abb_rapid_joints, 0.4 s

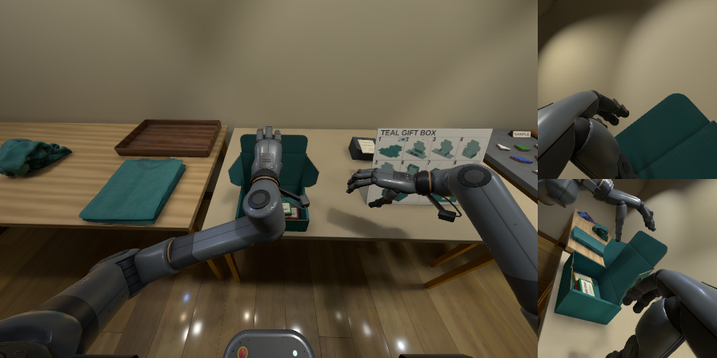R joints -6 54 16 119 104 -69 -46, 488 -290 948, 20 36 -91, 44 80 41, 66, tips 17 6 123, 27 88 125, 6 88 124, -16 88 121. L joints 34 28 -59 118 -43 -78 75, 560 -12 1059, 82 -1 -57, -57 2 -82, 96, tips 17 13 122, 29 -106 123, 6 -107 124, -18 -107 121. Torso joints 623. Base. Head 0 45. Camera 131 0 1380, 71 0 -71, 0 -100 0
T_ROB_R: MoveAbsJ [-5.5,53.6,16.1,118.6,103.8,-69.3,-46.1], vmax, fine, tool0;
T_ROB_R: g_MoveTo 66.1;
T_ROB_R: Set_thumb [17.2,5.6,123.2];
T_ROB_R: Set_index [27.3,88.1,124.6];
T_ROB_R: Set_middle [5.6,88.2,124.3];
T_ROB_R: Set_ring [-16.3,88.5,120.9];
T_ROB_L: MoveAbsJ [34.5,28.0,-59.0,118.4,-43.4,-77.5,74.8], vmax, fine, tool0;
T_ROB_L: g_MoveTo 96.0;
T_ROB_L: Set_thumb [16.8,12.8,121.8];
T_ROB_L: Set_index [29.1,-106.0,123.4];
T_ROB_L: Set_middle [5.6,-106.7,124.2];
T_ROB_L: Set_ring [-18.0,-107.2,121.4];
Set_torso [622.5];
Set_base [0.0,0.0,0.0];
Set_head [-0.1,45.0];

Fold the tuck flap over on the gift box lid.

T_ROB_R: MoveAbsJ [-5.7,53.6,16.3,118.8,103.8,-69.3,-46.1], vmax, fine, tool0;
T_ROB_R: Set_thumb [17.3,5.5,123.2];
T_ROB_R: Set_index [27.6,88.2,124.6];
T_ROB_R: Set_middle [5.6,88.3,124.3];
T_ROB_R: Set_ring [-16.7,88.3,120.9];
T_ROB_L: MoveAbsJ [37.9,28.0,-57.5,109.3,-41.2,-71.5,79.4], vmax, fine, tool0;
T_ROB_L: g_MoveTo 95.9;
T_ROB_L: Set_thumb [16.9,12.5,121.3];
T_ROB_L: Set_index [28.9,-105.8,122.9];
T_ROB_L: Set_middle [5.6,-106.9,124.2];
T_ROB_L: Set_ring [-17.8,-107.2,121.5];
